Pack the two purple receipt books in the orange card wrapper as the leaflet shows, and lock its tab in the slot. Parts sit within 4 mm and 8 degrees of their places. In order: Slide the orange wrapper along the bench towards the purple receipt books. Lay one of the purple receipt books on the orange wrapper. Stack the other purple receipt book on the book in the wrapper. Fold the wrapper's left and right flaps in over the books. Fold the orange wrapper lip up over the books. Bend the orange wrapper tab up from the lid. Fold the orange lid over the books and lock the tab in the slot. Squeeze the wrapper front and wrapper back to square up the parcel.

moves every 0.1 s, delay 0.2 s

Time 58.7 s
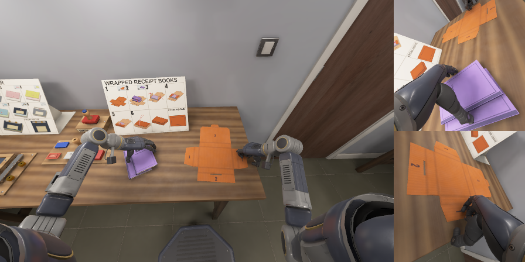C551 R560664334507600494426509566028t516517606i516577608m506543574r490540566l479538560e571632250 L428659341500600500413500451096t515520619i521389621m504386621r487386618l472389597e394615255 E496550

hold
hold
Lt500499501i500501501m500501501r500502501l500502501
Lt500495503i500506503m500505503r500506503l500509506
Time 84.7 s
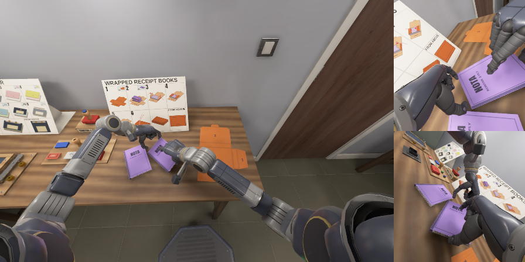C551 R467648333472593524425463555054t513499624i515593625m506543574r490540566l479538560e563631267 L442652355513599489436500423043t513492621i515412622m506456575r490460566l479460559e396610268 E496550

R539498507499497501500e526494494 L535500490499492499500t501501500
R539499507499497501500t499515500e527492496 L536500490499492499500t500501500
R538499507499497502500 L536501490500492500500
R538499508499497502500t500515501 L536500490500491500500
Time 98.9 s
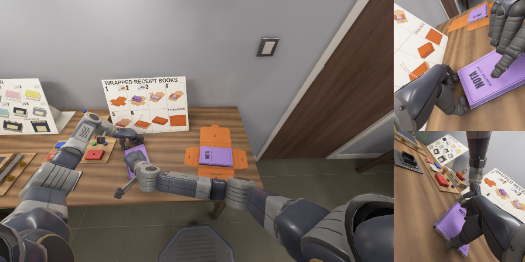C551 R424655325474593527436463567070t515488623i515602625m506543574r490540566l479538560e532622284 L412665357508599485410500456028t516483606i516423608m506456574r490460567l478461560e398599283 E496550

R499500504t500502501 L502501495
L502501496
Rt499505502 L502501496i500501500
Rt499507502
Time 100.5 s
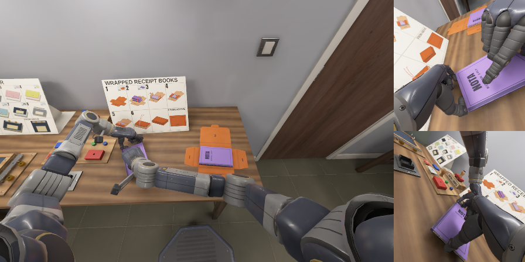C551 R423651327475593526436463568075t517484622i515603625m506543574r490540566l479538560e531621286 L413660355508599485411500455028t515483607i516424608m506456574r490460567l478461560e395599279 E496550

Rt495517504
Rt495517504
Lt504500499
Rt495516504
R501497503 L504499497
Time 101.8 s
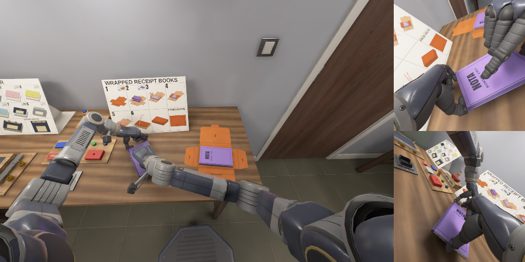C551 R436648328471591528435459564073t513485622i515603625m506543574r490540566l479538560e543626281 L422658355509599486416500445027t515482607i516423608m506456574r490460567l478461560e394603274 E496550

R543495507503496502500t499515504 L535498493500489499500e503511488
R542496507502496502500t499515504 L535498492500489499500
R541497507502495502500e530501484 L536499492499489500500t505501499
R540497507501495501500t500515504e533496492 L536500492499489500500t505501499
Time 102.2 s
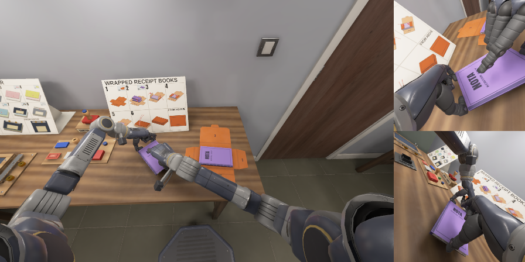C551 R454647330467590529432456559074t513485622i515603624m506543574r490540566l479538560e557630270 L434657353512599488426500432027t516482606i516423608m506456574r490460567l478461560e394608269 E496550

R541497508501495501500t501515504e536490499 L537499492500490499500
R540497507501495501500e541484504 L537499492500489499500
R540498506501496501500t502515504e545478509 L538499492500489500500
R539499506501496501500e547470513 L538499492500489500500
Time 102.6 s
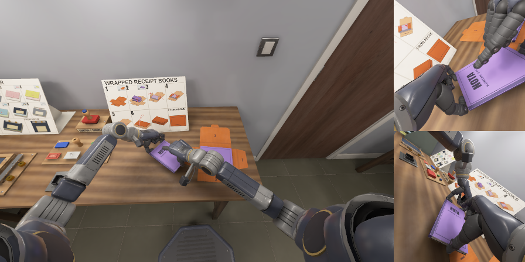C551 R471647333464589527428455554075t512484621i515603624m506543574r490540566l479538560e571629265 L448657351514599490438500421027t517482606i516423608m506456574r490460567l478461560e397612265 E496550

R539499506500495501500t503513504e548463516 L538499491500489499500
R538498506500495501500e546455519 L538498491500489499500t504502499
R535498505500496501500t504511503e543447523 L537499492500490500500
R532498504500496501500t504511503e538433531 L534499492500490500500
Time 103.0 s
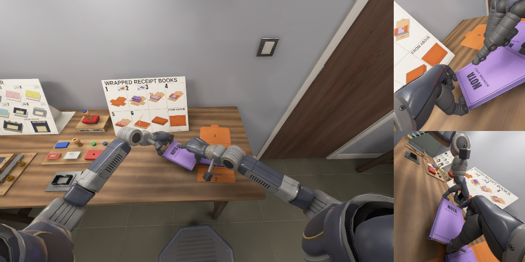C551 R488647336463589525425455549075t512484621i515603624m506543574r490540566l479538560e591617269 L461657349515598492452500412027t517482606i516423608m506456574r490460567l478461560e401616264 E496550

R523500501500496501500t504510503e524417546 L528499493500492500500
R517499503e505406556 L522499494500494499500
R514497505t504508502e491422546 L518499495500495499500
R514497507501500501500 L516499495500496499500
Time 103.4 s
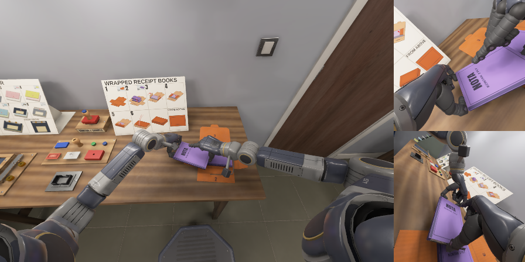C551 R501647337461590522422456544074t513485622i515603624m506543574r490540566l479538560e606589282 L472657347515599494464500407027t516483606i516424608m506456574r490460567l478461560e406620265 E496550

R511497502t504507502 L516498495501496500500
R513497502500498501500t504506501 L520498494501495500500
R522498504500497501500e495474506 L529499492500492500500
R530499505500496502500e497478502 L535500491500490499500t503502500
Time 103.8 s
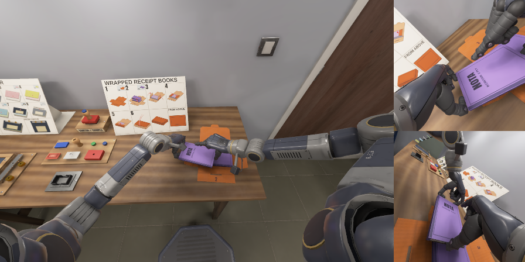C551 R508647339461590522422455544072t514486622i515603624m506543574r490540566l479538560e604564294 L478657346516599495470500405027t516483606i516424608m506456574r490460567l478461560e410621266 E496550

R532500505500496502500t504506501e502486497 L537501492500490499500
R528501504500496501500e504494495 L535502492500491500500
R523502503500497501500e503499496 L530503492500492500500i500499500
R517503502500497502500e503504497 L525503493500493499500t503501499
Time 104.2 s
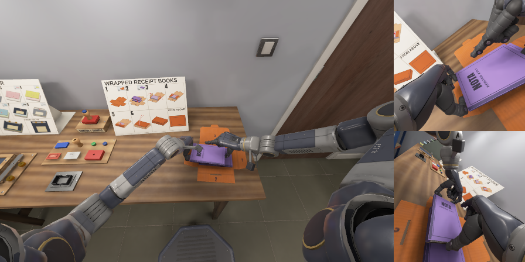C551 R522647342460590520419455539072t515487622i515603624m506543574r490540566l479538560e603554295 L491658344517599497483500401028t516483607i516424608m506456574r490460567l478461560e417624269 E496550

R511502502e503507498 L519502495500495499500
R506503500499499501500e502507499 L513502496501497500500
L508502496
hold
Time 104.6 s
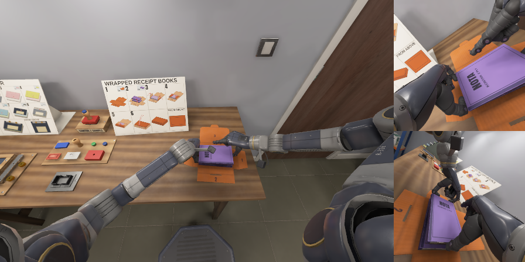C551 R531649344460589519418455536072t515487622i515603624m506543574r490540566l479538560e604554293 L499660342517599498492500400028t516483607i516424607m506456574r490460567l478461560e423624272 E496550

Rt505505501 L503498498500500499500t503501499
hold
hold
hold
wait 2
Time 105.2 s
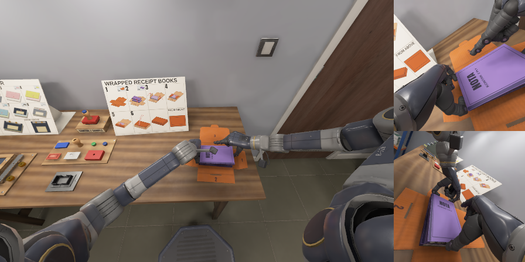C551 R532650344460590519418456536072t515487622i515603624m506543574r490540566l479538560e605554293 L500660342517599499493500400027t515482606i516423607m506456574r490460567l478461560e424624273 E496550

hold
hold
Lt504502500
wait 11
Lt504501499
hold
hold
Lt505501499
R494499497 L502499498
R492501497500500502500 L500501498
R491504496e502513499 L499502497
R492505496t504505501e504515496 L500503497e499502500
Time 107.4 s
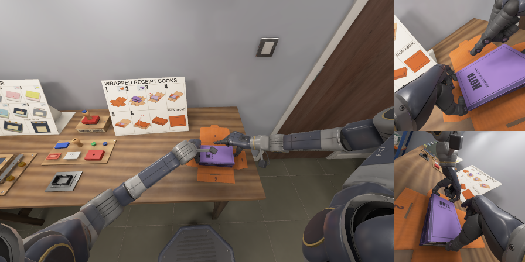C551 R531650344460590519418456536072t515487622i515603624m506543574r490540566l479538560e605554293 L500660342517599499493500400027t516482606i516423607m506456574r490460567l478461560e424624273 E496550

R494504497e504514496 L502503498500501499500t504502500e500502502
R495503497e502511498 L502502498i500501500
R495501498e502508498 L502500498
L502501498
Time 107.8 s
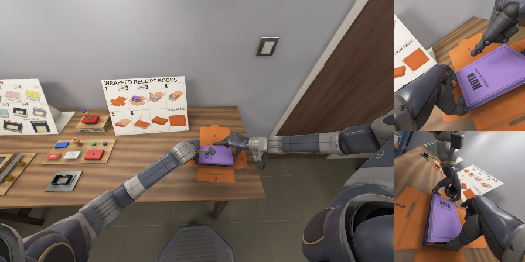C551 R531652344460590519418456536072t515487622i515603624m506543574r490540566l479538560e606558292 L499661342517598499492500400028t516483606i516423607m506456574r490460567l478461560e424625271 E496550

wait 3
Li500499500
hold
Lt504501499
hold
Rt503505501
Li500500501
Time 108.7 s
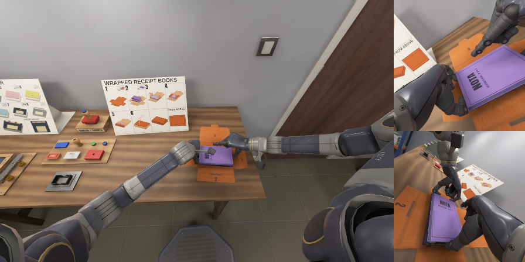C551 R531652344460590519418456536072t515487622i515603624m506543574r490540566l479538560e607560291 L499662342518598499492500400028t516483607i516423607m506456574r490460567l478461560e423625271 E496550

hold
Lt503501500
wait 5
Li500500499
hold
hold
hold
hold
Lt503500499
hold
hold
R497498497t504504501 L500499498
R499497497e503503497 L498499498i500500501
R502496497t504504501e505503494 L496498498
R505496497e506502493 L493497499t502501500
R507493497e506501492 L491494500
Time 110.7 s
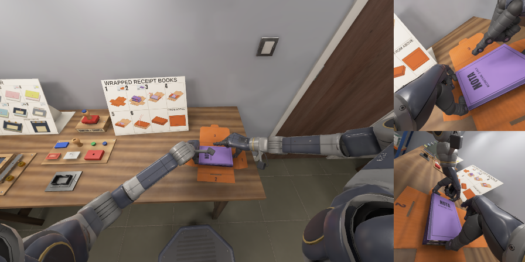C551 R531652343459589519418455536070t517489622i515603624m506543574r490540566l479538560e607560290 L498662342518598499492500400027t517482606i516423608m506456574r490460567l478461560e423625271 E496550

R509491498t498499501e507498490 L489492500t498501500i500500499
R506494499t497497500 L492494499
Rt497497500 Lt498500500
R499499499
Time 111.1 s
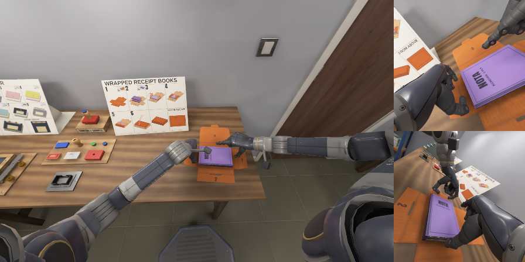C551 R535649343459589519419455536069t518490623i515603624m506543574r490540566l479538560e610560286 L495660342518598499492500400028t518483606i516423608m506456574r490460567l478461560e421625269 E496550

Rt499499500 L499499500
hold
hold
R498499499
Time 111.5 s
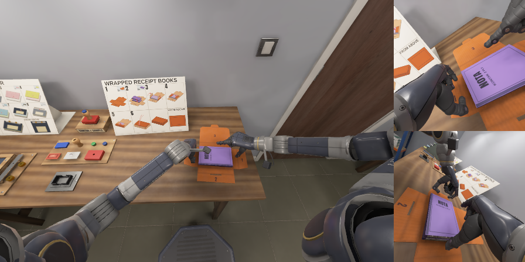C551 R535649343458589518419455536071t516487623i515603624m506543574r490540566l479538560e610560286 L494660342518598499492500400028t516483606i516423607m506456574r490460567l478461560e421625269 E496550

R497499499 L498500499
hold
hold
L499499499
hold
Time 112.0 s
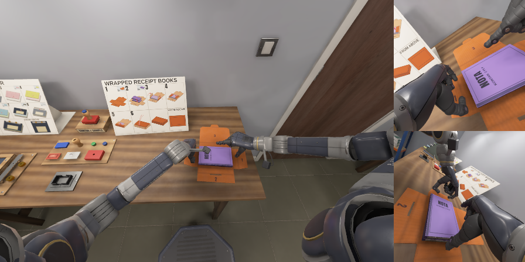C551 R534649343458589518419455536071t515488623i515603624m506543574r490540566l479538560e610560286 L494660342518598499492500400028t516483606i516423607m506456574r490460567l478461560e421625269 E496550

R501498498t500507501i500493501 L499498500501503501500
R504496498t500512501i500488501 L498495501502510503500
R506495498t500512501i500489500e504498494 L498493501503515505500
R506494498t500511498e505501492 L498494501503516505500
R506494498t500511492i500493489e503499495 L498495501503517504500
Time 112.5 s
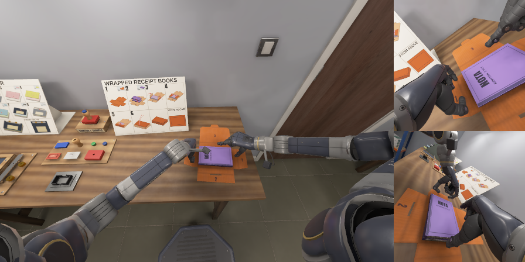C551 R535648343458589519419455536061t515494624i515596627m506543574r490540566l479538560e611559285 L494659343516599499485501401028t516483606i516423607m506456574r490460567l478461560e420624270 E496550

R505495498t500513484i501488482e503497495 L497495501503517503500
R505495499500500499500t500511485i501489484e503498495 L497496501503517503500
R505495499t500504491i501497492e503499495 L497497500503517503500
R505495498t500501498i500501500e501497498 L496497500503517502500
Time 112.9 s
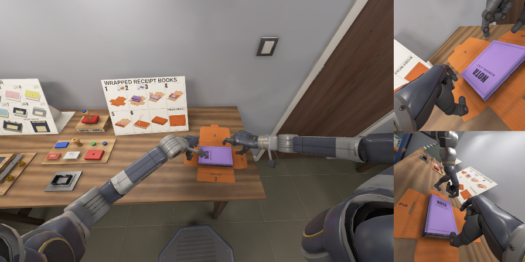C551 R538646342458589519419455536038t516510617i515582617m506543574r490540566l479538560e613558282 L493656344509600501461504408028t516483606i516423607m506456574r490460567l478461560e415620273 E496550

R505495498t500503499i500498500m500500499r500500498l500501498e501496498 L496498500503517501500
R505496498500500499500t500501500i500499500m501500500r500500499l500501500e501496498 L496498500503517501500
R504497498t500503500i500497499m500500499r500500499l500501499 L496498500502517501500
R504499498499500499500t500503500i501496499m500500497r500500497l501500497 L495499499501517501500
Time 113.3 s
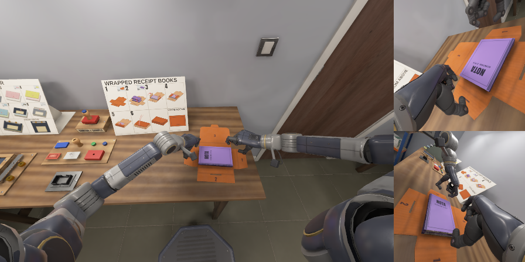C551 R540644342459589518418455536031t516515608i516579609m506544574r490540566l478539560e614557280 L492656344506600503439506421028t516483606i516423607m506456574r490460567l478461560e410616276 E496550

R504500498499500499500l501501497 L495499499501517500500
R504500499t500500498i500501499m500500501r500500501l500500501e501500498 L494500499501517500500
R504500499500500498500m500500503r500500502l500500502e502502497 L494501499500517500500e494488509
R504500499499500497500t500498499e501500499 L494503499500517500500e497489509
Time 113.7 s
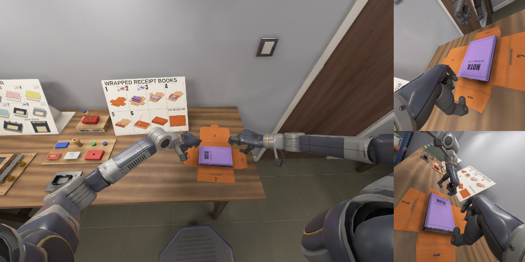C551 R543644342460590518418457537025t516519608i517574608m506544571r490540563l479540557e614555279 L490655345505600504420507440028t516483606i516423607m506456574r490460567l478461560e405611278 E496550

R505499499r500500501l500500501 L494505500500518500500e500492508
R506499499499500498500r500500501 L493507499500518500500e503496507
R506498499499500497500 L492507499500518500500e504497507
R505498498499500497500 L494506499500514499500e505498506
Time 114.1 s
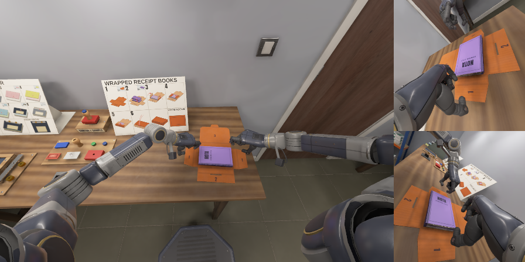C551 R545644342463591517417459537028t516517607i516577607m506544574r490540565l478540559e615555278 L487657345506600503408507462028t516483606i516423607m506456574r490460567l478461560e404607282 E496550

L496503499500507499500
hold
R499499499
hold
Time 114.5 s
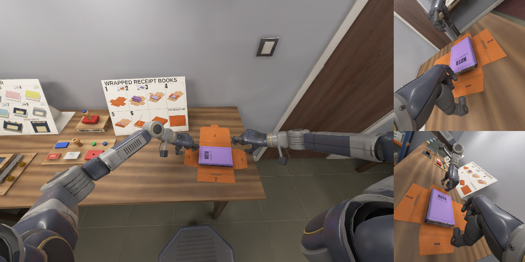C551 R547644341466593515415463538028t516517607i516577607m506544574r490540566l478540559e614552278 L485659345507600501402507481028t516483606i516423607m506456574r490460567l478461560e405606283 E496550

R499499500
R497499502502501500500
R495499507504502501500
R492499514507504501500e500512502
R490498521510506501500e500516502
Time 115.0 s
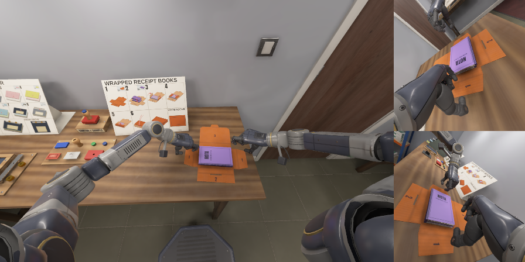C551 R547644342466593517415462538028t516517607i516577607m506544574r490540566l478540559e614553278 L485660345507600501402507481028t516483606i516423607m506456574r490460567l478461560e405606283 E496550

R489497525512508501500e502521498
R490496529513510500500e502528496
R492496531513512499500e501532495
R495497531512514497500e499537494
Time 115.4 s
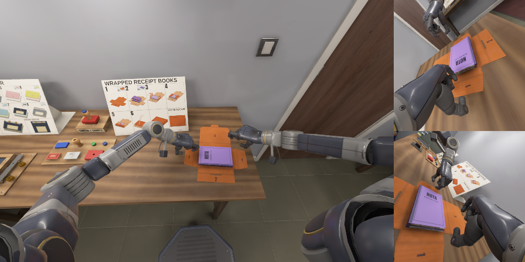C551 R543643351467589532419456539028t516517607i516577607m506544574r490540566l478540559e615560278 L485660345507600501402507481028t516483606i516423607m506456574r490460567l478461560e405606283 E496550

R499499530510516496500e498540491
R502502526507516495500e495543490 L500500499
R504506520502515494500
R506510512498514493500e488547487
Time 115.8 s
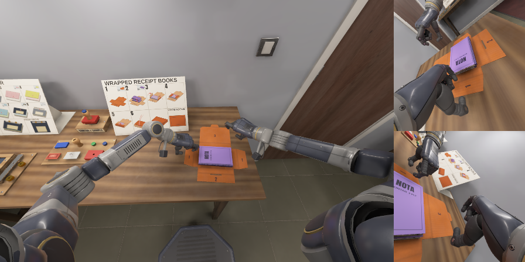C551 R542642366478583552426451547028t516517607i516577607m506544574r490540566l478540559e615574275 L485659345507600501402507481028t516483606i516423607m506456574r490460567l478461560e405606283 E496550

R507514504494511493500e485548484
R507515496489507493500e483544485
R510514490486503492500e483536488
R513511486485499492500e485528490
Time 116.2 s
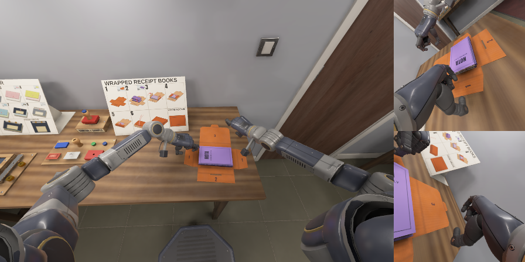C551 R545647372497586552433460562028t516517607i516577607m506544574r490540566l478540559e610593270 L485660345507600501402507481028t516483606i516423607m506456574r490460567l478461560e405606283 E496550

R515507482485496493500e487520493
R514503479485493494500e489515495
R512499477486490496500e490512497
R510496475487488499500e491511497
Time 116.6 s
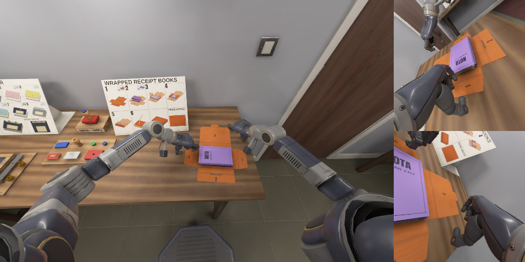C551 R551652366506595532430481569028t516517607i516577607m506544574r490540566l478540559e604606265 L485659345507600501402507481028t516483606i516423607m506456574r490460567l478461560e405606284 E496550

R507494473488487500500e492510498
R505493473490487501500e493509498
R504491474492486503500e493507499
R503490476494487504500e494506499
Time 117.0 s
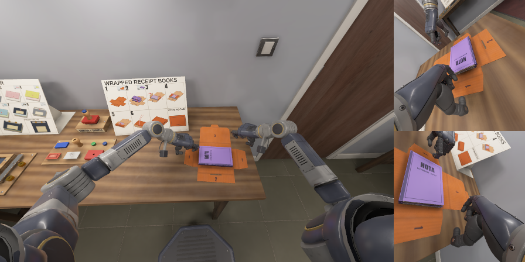C551 R555651355505599514419495558028t516517607i516577607m506544574r490540566l478540559e600612262 L485660345507600501402507481028t516483606i516423607m506456574r490460567l478461560e405606284 E496550

R502491479495488503500e495505500
R502492482496489503500e495504501
R501493486497491503500e496502501
R500495490498494503500e498501501
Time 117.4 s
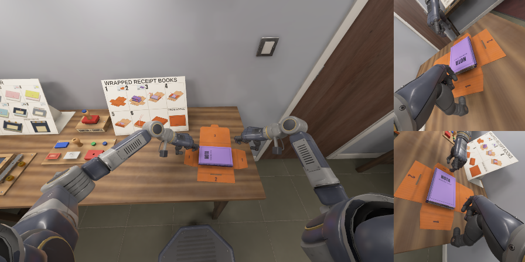C551 R556647345498600505409496542028t516517607i516577607m506544574r490540566l478540559e597615261 L485659345507600501402507481028t516483606i516423607m506456574r490460567l478461560e405606284 E496550

R500497494499497501500e499501501
R500498496
R500499498500499500500
hold
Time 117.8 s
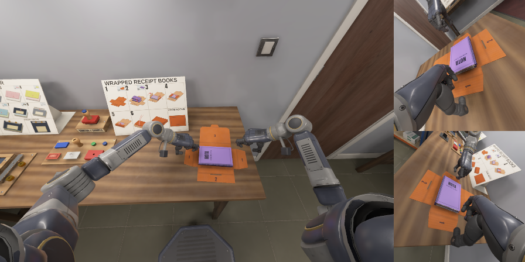C551 R556645340493600502406493533028t516517607i516577607m506544574r490540566l478540559e596616261 L485660345507600501402507481028t516483606i516423607m506456574r490460567l478461560e405606284 E496550

hold
R500506500 L505496483505505502500
R500513499 L511493467509510504500
R499516498 L517494462511511505500
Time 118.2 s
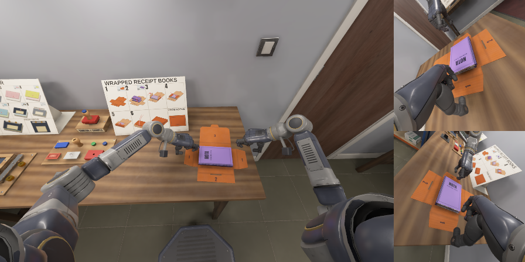C551 R556645340493600502405493532028t516517607i516577607m506544574r490540566l478540559e596616261 L485659345507600501402507481028t516483606i516423607m506456574r490460567l478461560e405606284 E496550

R499515499 L521498465511510504500e498502496
R500516500500501500500 L526502469510509504500
R500516500 L528506475509507503500
R500516500 L522509487506504502500
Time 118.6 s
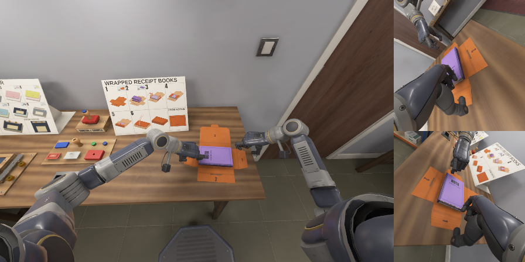C551 R557651340493600502406493532028t516517607i516577607m506544574r490540566l478540559e594618260 L492658331502599516400503497028t516483606i516423607m506456574r490460567l478461560e402607280 E496550

R500514499 L513511498504502501500
R499508499 L506507503
R500502499 L502503503
L502500502
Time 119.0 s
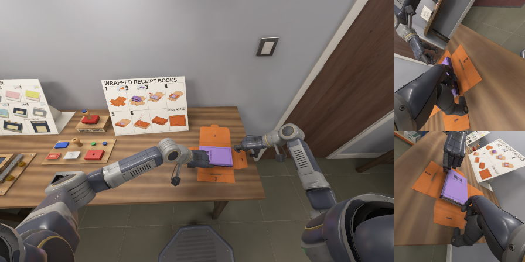C551 R556659340493600502406493533028t516517607i516577607m506544574r490540566l478540559e591620259 L501661325500597526400499504028t516483606i516423607m506456574r490460567l478461560e406610281 E496550

L502499502
R499499499 L502499503
L502500502
L501500501
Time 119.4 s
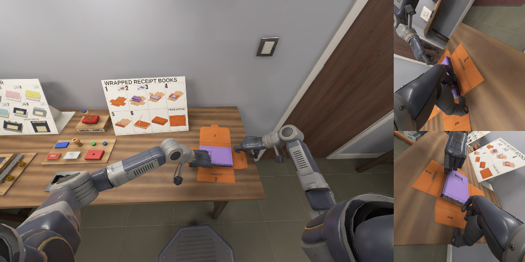C551 R557659340493600502406493533028t516517607i516577607m506544574r490540566l478540559e591620259 L503662327500597526400499504028t516483606i516423607m506456574r490460567l478461560e408610282 E496550

Li500500501
hold
L499499499i500501501
L499499498
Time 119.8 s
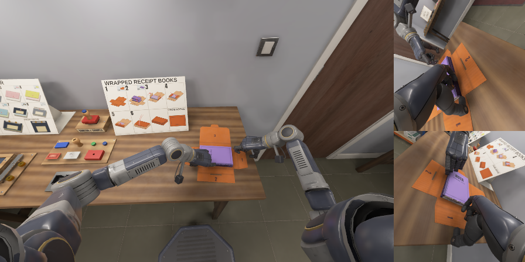C551 R557659340493600502406493533028t516517607i516577607m506544574r490540566l478540559e591620259 L503662328500597526400499504028t516483606i516423608m506456574r490460567l478461560e409610283 E496550

L497496495
L493492493499499499500i500500499
L482488499494496498500
L471487509489492497500
L468492524487490496500e489491500
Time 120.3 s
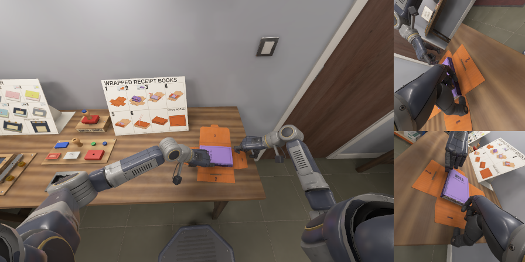C551 R557659340493600502406493533028t516517607i516577607m506544574r490540566l478540559e591620258 L501660326501597524400500503027t516483606i516424608m506456574r490460567l478461560e407610281 E496550

L472498534488489495500e497491507
L478503538490490496500
L482506535492492497500
L490505521495495498500
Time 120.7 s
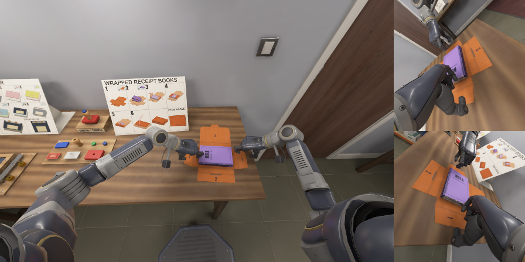C551 R557659340493600502406493533028t516517607i516577607m506544574r490540566l478540559e591620259 L489657337505600507401506487027t516483606i516424607m506456574r490460567l478461560e403607281 E496550

L496501507
hold
hold
R499505499 L500506499
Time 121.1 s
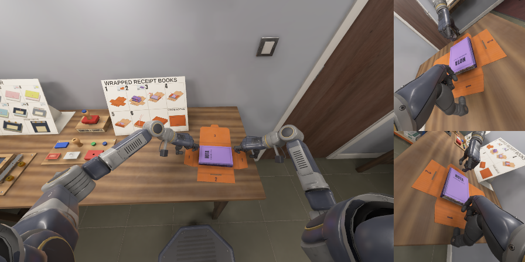C551 R557659340493600502406493533028t516517607i516577607m506544574r490540566l478540559e591620258 L485659345507600501402507481027t516483606i516424607m506456574r490460567l478461560e405606284 E496550

R499511499 L501512499
R498513499 L501514499
R498512499 L501512499
R499507499 L500507499
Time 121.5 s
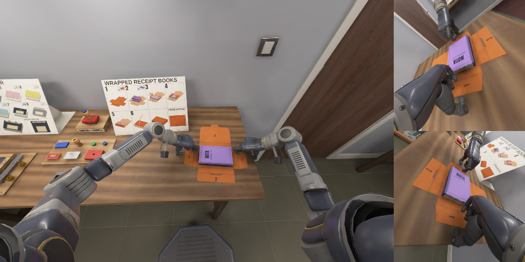C551 R556662340493600502406493533028t516517607i516577607m506544574r490540566l478540559e590621258 L486663345507600501402507481027t516483606i516424607m506456574r490460567l478461560e406607284 E496550

hold
hold
Rt501500500
R499502500
